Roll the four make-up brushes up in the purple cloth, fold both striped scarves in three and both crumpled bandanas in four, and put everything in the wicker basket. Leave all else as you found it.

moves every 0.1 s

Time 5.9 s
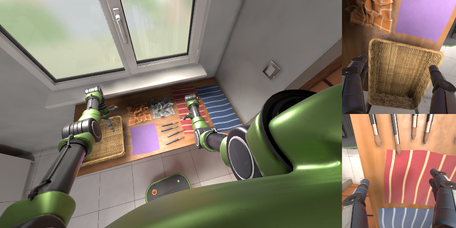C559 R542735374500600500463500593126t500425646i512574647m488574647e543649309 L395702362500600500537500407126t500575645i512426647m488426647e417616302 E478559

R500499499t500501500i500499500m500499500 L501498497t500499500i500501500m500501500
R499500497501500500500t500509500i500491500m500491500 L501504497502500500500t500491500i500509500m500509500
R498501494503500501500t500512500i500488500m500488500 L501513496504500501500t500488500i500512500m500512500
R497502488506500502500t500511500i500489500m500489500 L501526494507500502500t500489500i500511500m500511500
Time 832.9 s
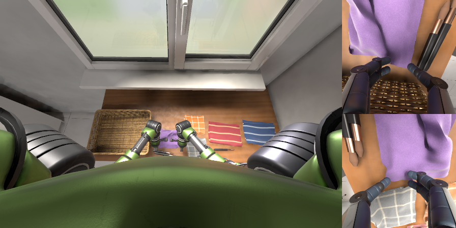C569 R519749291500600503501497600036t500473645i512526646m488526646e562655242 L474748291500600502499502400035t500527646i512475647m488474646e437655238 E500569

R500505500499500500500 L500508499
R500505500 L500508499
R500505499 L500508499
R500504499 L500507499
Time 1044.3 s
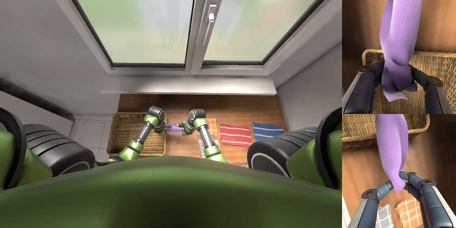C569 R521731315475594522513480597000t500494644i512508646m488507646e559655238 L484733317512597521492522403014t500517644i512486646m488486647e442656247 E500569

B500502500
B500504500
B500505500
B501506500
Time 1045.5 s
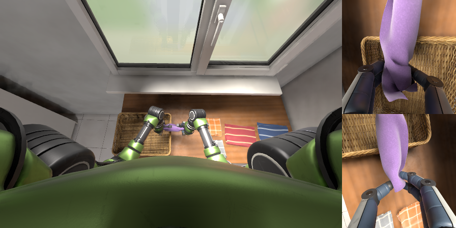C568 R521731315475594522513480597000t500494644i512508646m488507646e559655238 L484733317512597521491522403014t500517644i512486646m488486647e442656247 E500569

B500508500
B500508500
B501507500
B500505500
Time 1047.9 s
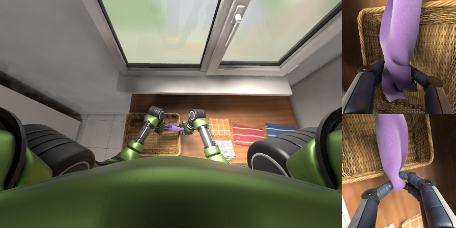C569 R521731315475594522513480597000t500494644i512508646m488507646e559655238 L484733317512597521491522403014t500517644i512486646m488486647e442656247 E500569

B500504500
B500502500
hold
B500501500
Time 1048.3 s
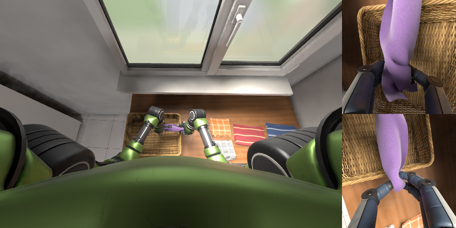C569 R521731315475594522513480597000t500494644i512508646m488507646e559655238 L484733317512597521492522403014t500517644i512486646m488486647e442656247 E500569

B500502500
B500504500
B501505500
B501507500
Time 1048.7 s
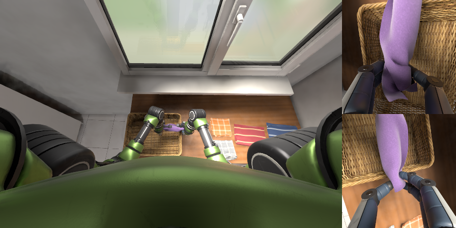C568 R521731315475594522513480597000t500494644i512508646m488507646e558655238 L484733317512597521491522403014t500517644i512486646m488486647e441656247 E500569

B500508500
B500508500
B500509500
B500510500
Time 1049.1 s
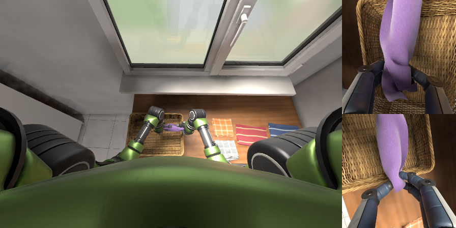C569 R521731315475594522513480597000t500494644i512508646m488507646e559655238 L484733317512597521491522403014t500517644i512486646m488486647e442656247 E500569

B500510500
B500510501
B500510501
B501510500
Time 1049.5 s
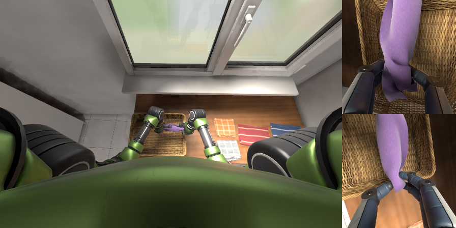C569 R521731315475594522513480597000t500494644i512508646m488507646e559655238 L484733317512597521492522403014t500517644i512486646m488486647e442656247 E500569

B501509499
B500508500
B500507500
B500506500
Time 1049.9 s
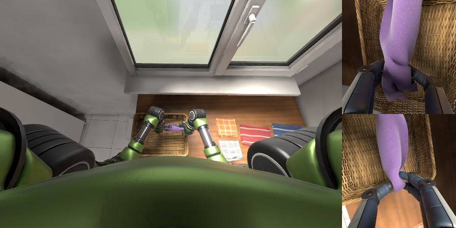C569 R521731315475594522513480597000t500494644i512508646m488507646e559655238 L484733317512597521492522403014t500517644i512486646m488486647e442656247 E500569

B500504500
B500503500
hold
B500501500
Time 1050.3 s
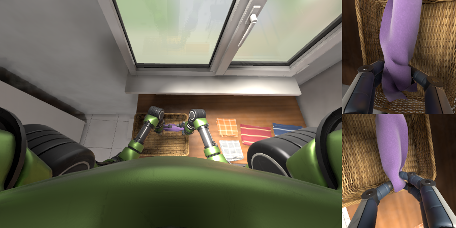C569 R521731315475594522513480597000t500494644i512508646m488507646e559655238 L484733317512597521492522403014t500517644i512486646m488486647e442656247 E500569

B500502500
B500504500
B500507500
B500508500
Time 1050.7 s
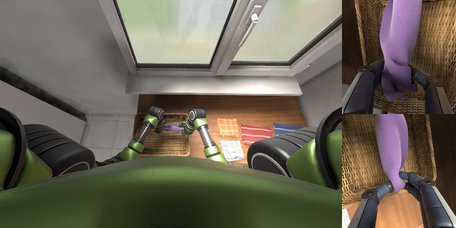C569 R521731315475594522513480597000t500494644i512508646m488507646e559655238 L484733317512597521491522403014t500517644i512486646m488486647e441656247 E500569

B501509500
B501509500
B500509500
B500509500
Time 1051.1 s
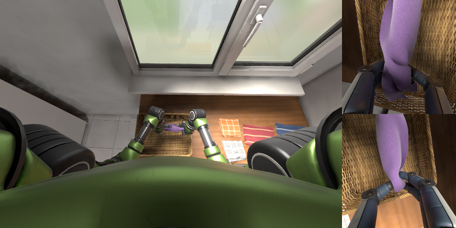C569 R521731315475594522513480597000t500494644i512508646m488507646e560655238 L484733317512597521492522403014t500517644i512486646m488486647e442656247 E500569

B500507500
B500505500
B500503500
hold
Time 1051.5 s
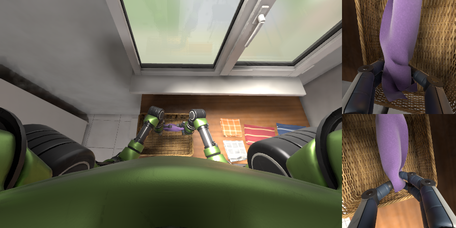C569 R522731315475594522513480597000t500494644i512508646m488507646e559655238 L484733317512597521492522403014t500517644i512486646m488486647e442656247 E500569

hold
R500501502 L500501501
R499502504 L499502504
R498504509 L498504508500499500500
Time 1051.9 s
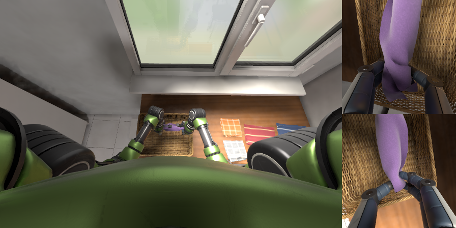C569 R521731316475594522513480597000t500494644i512508646m488507646e558655239 L484734318512597521491522403014t500517644i512486646m488486647e442656248 E500569

R498506512500499499500 L497506510
R498508514 L497509512500498500500
R497510515501499499500 L497510512
R497511514501499499500 L498511513500498499500
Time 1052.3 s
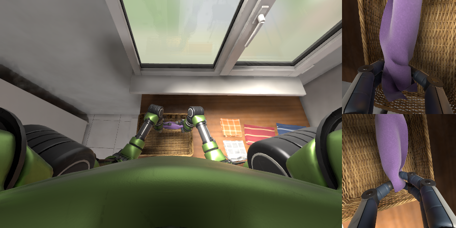C569 R520735321475594522512480597000t500494644i512508646m488507646e557656244 L483737322512597521493522403014t500517644i512486646m488486647e444656251 E500569

R498511514501499499500 L497511512
R498511512 L497512510500498500500
R498511511501499499500 L498512509
R498512509 L498513507500498500500
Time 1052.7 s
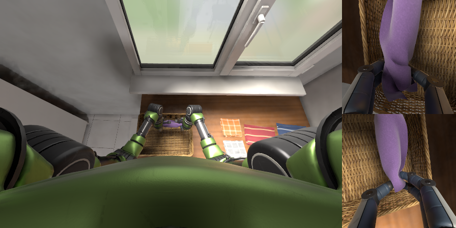C569 R520739325476594523510479597000t500494644i512508646m488507646e556656250 L482741326512597521495521402014t500517644i512486646m488486647e445656255 E500569

R498512507500498499500 L498513506
R499513506 L499513505
R499513505 L499514504
R499514504 L499514504500499500500
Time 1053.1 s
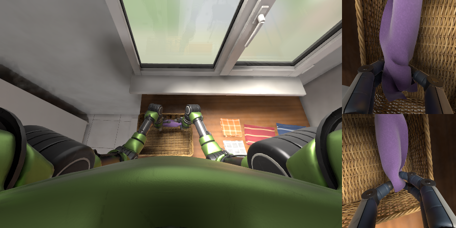C569 R519743327476595522509480597000t500494644i512508646m488507646e555656254 L482746328512597521497521402014t500517644i512486646m488486647e447656258 E500569

R499515504 L499515503499499500500
R499516503500499500500 L499516502
R500516503 L499516502
R500517502 L499517502
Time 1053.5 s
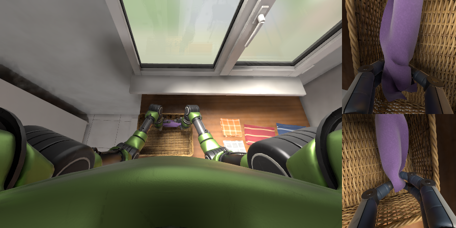C569 R519748329476595522508480598000t500494644i512508646m488507646e554656258 L482751329512597520497520402014t500517644i512486646m488486647e448656262 E500569

R499517503 L499517502
R499517501 L500517501500499499500
R500516501499499500500 L500516501
R500513500 L500514499499499500500
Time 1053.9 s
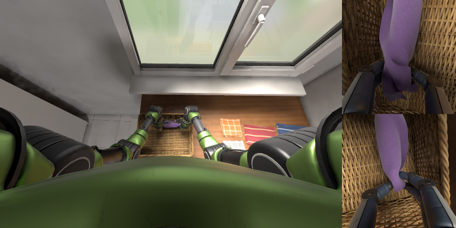C569 R519754330476595521508480598000t500494644i512508646m488507646e553656262 L481757330512597520498520402014t500517644i512486646m488486647e450655266 E500569

R500510499 L500510500
hold
R500502499 L500502499
hold
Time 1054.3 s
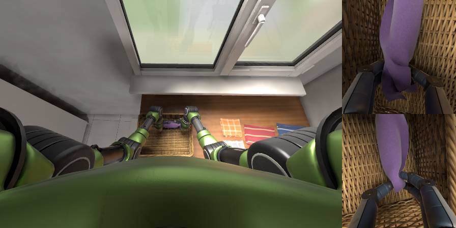C569 R519757330476595521507481598000t500494644i512508646m488507646e552656264 L481760330512597519499519402014t500517644i512486646m488486647e450655268 E500569

hold
hold
hold
R500500499 L500500500
R500501499 L500502500
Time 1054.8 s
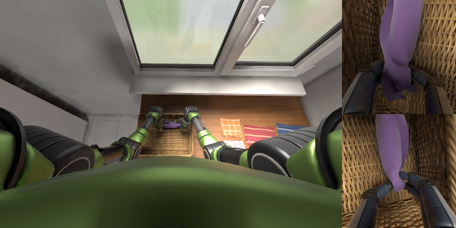C569 R519757330476595521507481598000t500494644i512508646m488507646e552656264 L481760330512598519499519402014t500517644i512486646m488486647e450655269 E500569

R500502499 L500503499
R500502500 L500503499
R500503500 L500503499
R500503499 L500503499
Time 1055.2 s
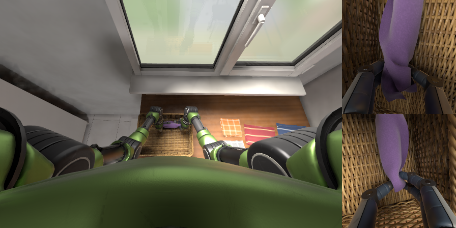C569 R519758330476595520507481598000t500494644i512508646m488507646e552655265 L481762330512597519499519402014t500517644i512486646m488486647e451655270 E500569

R500503499 L500503499499501500500
L499503499
R500502500 L499503499
R500502500499500500500 L500504499
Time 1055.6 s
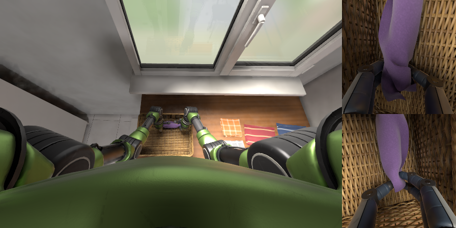C569 R519759330476595520507481598000t500494644i512508646m488507646e552655266 L481763330512598518498518402014t500517644i512486646m488486646e451654271 E500569

R500499499500500500500 L500499499
hold
hold
hold
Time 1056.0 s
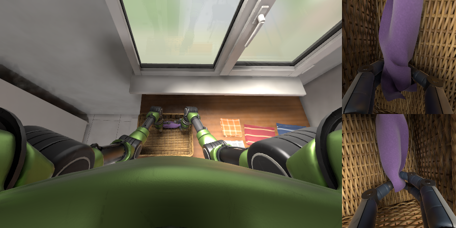C569 R519759330476595520507481598000t500494644i512508646m488507646e552655266 L481762330512598518498518402014t500517644i512486646m488486646e451654271 E500569

hold
hold
hold
hold
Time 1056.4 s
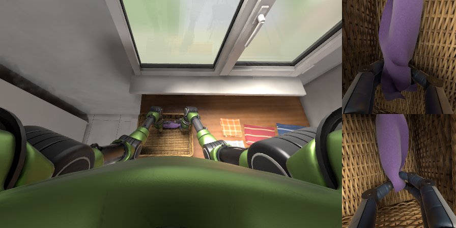C569 R519759330476595520507481598000t500494644i512508646m488507646e552655266 L481762330512598518498518402014t500517644i512486646m488486646e451654271 E500569

hold
R500499499499500499500t500502498i500497498m500499499 Lt500497499i500503499m500503499
Rt500488501i500510500m500512501 Lt500508500i500491500m500491500
Rt500475501i500523500m500524501 L500499499t500520501i500479500m500479500
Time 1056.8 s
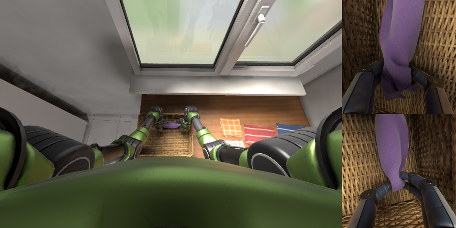C569 R519759330477595520507482598007t500488644i512512646m488512646e551655266 L481762330512598518498518402021t500521645i512482646m488482646e451654271 E500569

Rt500472502i500526501m500526501 Lt500522501i500476500m500476500
L500498499499500500500t500517500
R500499499499500499500t500491500 Lt500508500
L500498499499499501500t500502500i500497500m500497500
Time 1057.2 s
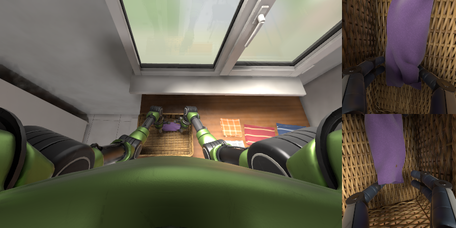C569 R519759330477596519507482598053t500464646i512534647m488534647e551655266 L481762330512598517498517402062t500540645i512462646m488462646e451654271 E500569

R499499499
R500499498 L500498499500500501500
R500499498500499499500
R500499498 L500498498500500501500
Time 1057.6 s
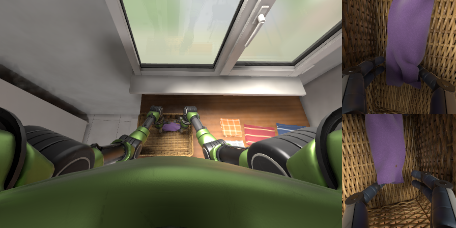C569 R519759329478596518506482598054t500464646i512534647m488535647e551655266 L481762330511598517498517401062t500540645i512461646m488461647e451654271 E500569

R500499498499500499500
R500499499499500499500 L500499498499500501500
R500499499499500499500 L499499499
L499499499
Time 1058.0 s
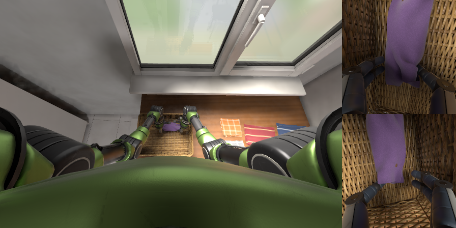C569 R519759329479596517506484598054t500464646i512534647m488535647e551655267 L481761330509598516498516401062t500540645i512461646m488461647e452654272 E500569

R500499499500500499500 L500498499
R500499498500500499500
hold
L500499499500500501500
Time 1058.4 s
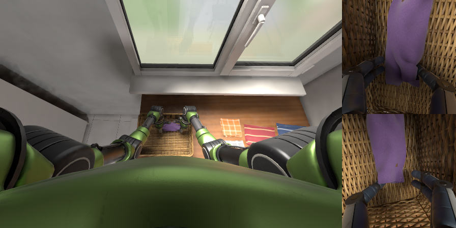C569 R519759329480596517506484598054t500464646i512534647m488535647e551655267 L481761329509598516498516401062t500540645i512461646m488461647e452654271 E500569

hold
hold
L500500499
hold
hold
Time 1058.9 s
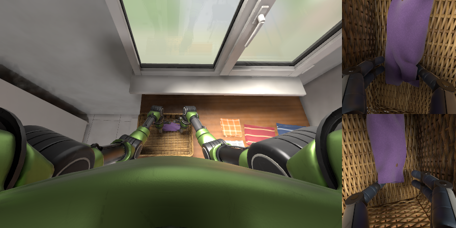C569 R519759329480596517506484598054t500464646i512534647m488535647e551655267 L481761329509598516498516401062t500540645i512461646m488461647e452654271 E500569

R500499497t500492500i500509500m500508500 L500499498t500508500i500492500m500492500
R500499495 L499499497t500510500i500490500m500490500
R500499492i500507500m500507500 L499499495
R501499491501500500500 L499499494501500500500
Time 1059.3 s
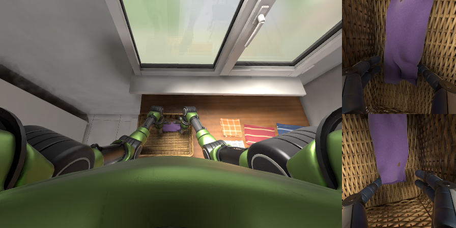C569 R519759327480596517506484598069t500457646i512542647m488542647e551655265 L481761329509598516498516401080t500549645i512452647m488452647e451654271 E500569

R501498491 L499498493
R501497491 L499498493
R501495493501500499500 L498496495501500500500
R501493496 L498494497
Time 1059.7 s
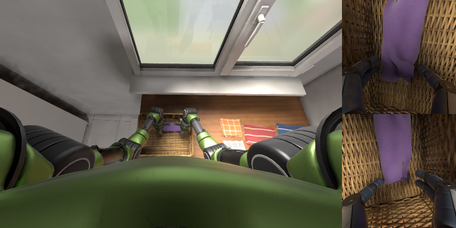C569 R519757325480596518506482598069t500456646i512543647m488543647e552656262 L481760327509598517498517402081t500550645i512452646m488452647e450655268 E500569

R502492497 L497492497
R502491498500500499500 L497490497
R501491499500500498500 L498489498
R501491499 L498489498
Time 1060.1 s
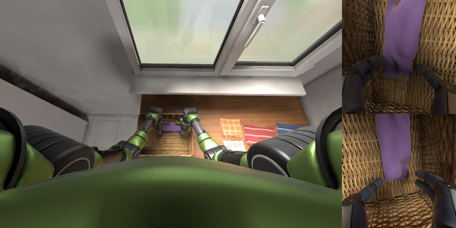C569 R520755325482597518505482598070t500456646i512543647m488543647e553656259 L480757326509598517498517402081t500550645i512452646m488452647e449656265 E500569

R501491498501500498500 L498490498501499500500
R501491498501500498500 L497490498
R501491498501500498500 L498490498
R501491499500500498500 L498490498
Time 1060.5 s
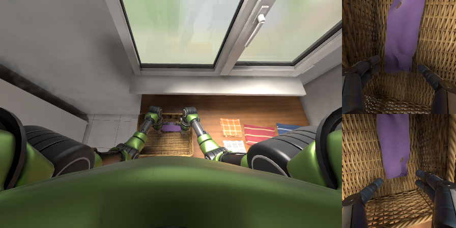C569 R520752324484597519505481598070t500456646i512543647m488543647e554656257 L479754326509598518498518402081t500550645i512452646m488452647e448656262 E500569

R501491500500499498500 L498490498501500500500
R501492500501499498500 L498489498
R501492499501499497500 L497489498501499501500
R501492498 L497490498501499501500
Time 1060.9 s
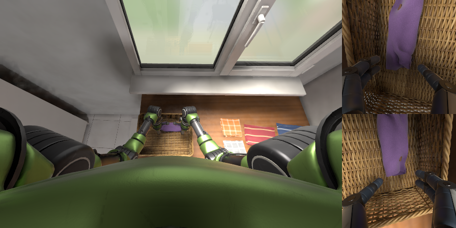C569 R521749325486597520504481598070t500456646i512543647m488543647e554656256 L478751326508598519499519402081t500550645i512452646m488452647e447656259 E500569

R501492499500500498500 L498490498
R501492499500500498500 L498490498501500500500
R500493499500500498500 L498490499
R500493499501500498500 L498491499501500500500
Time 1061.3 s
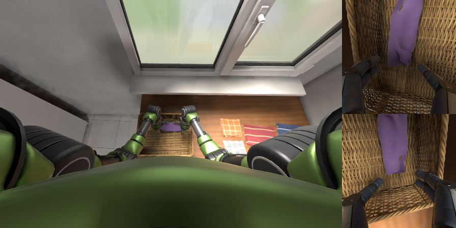C569 R521746325489597520503481598070t500456646i512543647m488543647e554656255 L477747325508598520499520402081t500550645i512452646m488452647e446656257 E500569

R500494499 L499493498
L499494498
R500497499500500499500
hold
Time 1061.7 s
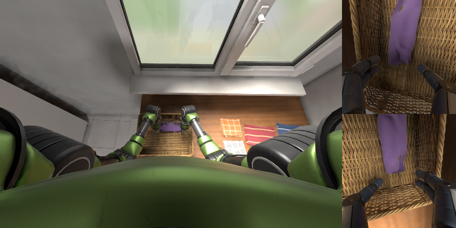C569 R521745324490597520503480598070t500456646i512543647m488543647e554656255 L477745325508598520499520402081t500550645i512452646m488452647e445656255 E500569

hold
hold
R499500498501500501500t500504500i500496500m500496500 L500500498501499500500t500496500i500505500m500504500
R498501495502500501500t500512500i500488500m500488500 L501501495503499499500t500488500i500512500m500512500
R496502492504500502500m500488500 L501503491504499498500t500488500i500512500m500512500
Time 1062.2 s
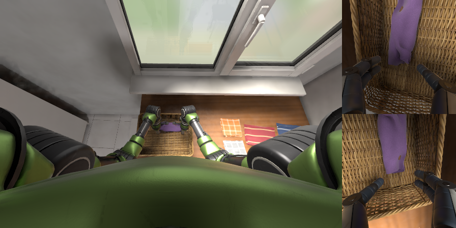C569 R521745324490597521503479598061t500460646i512539647m488539647e555656254 L477745325508597521500522402073t500546645i512456646m488456647e445656254 E500569

R494504489506501502500t500507500i500493500m500493500 L501504488506499497500t500488500i500512500m500512500
R493505488507501503500t500504499i500497499m500497499 L501505487506499497500t500489500i500511500m500512500
R493506488508501503500t500504500i500496500m500497500 L501505488507498496500t500496500i500503500m500503500
R494507489507501503500t500503500i500498500m500498500 L501507489507498496500t500498500i500502500m500502500
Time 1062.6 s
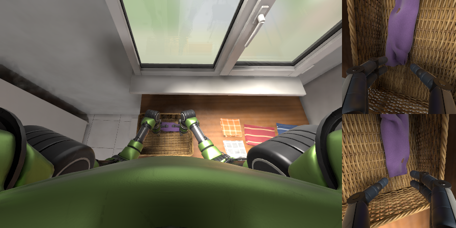C569 R519747321488595528504472596045t500469645i512531646m488531646e557656249 L478747321511595528502528404047t500532646i512469647m488469647e443656248 E500569

R493507491508501503500t500506499i500495499m500496500 L500507490508498496500t500498500i500501500m500501500
R493507492508501503500t500501500i500499500m500499500 L500508492508499496500t500494499i500504499m500505499
R494507494508501504500t500504499i500496499m500497499 L500508492508499496500t500499500i500501500m500501500
R495508495507501504500t500498500i500500501m500499500 L500508495507499496500t500496499i500503499m500503499
